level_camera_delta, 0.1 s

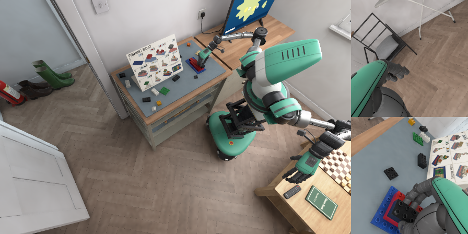R 274 990 1049, -8 100 -1, -82 -7 -56, 25, tips 16 26 124, 24 67 125, 6 67 125, -10 43 56, -22 42 51. L 605 789 140, 0 100 -1, 58 0 82, 96, tips 15 12 123, 21 -106 124, 4 -106 125, -13 -107 122, -28 -104 102. Base. Camera 1054, 4 88 46, 100 -4 0

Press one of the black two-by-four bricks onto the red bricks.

R496500501500500500485t504538483i497480493m500481492r500500500l500500501 L500500500 B500500500
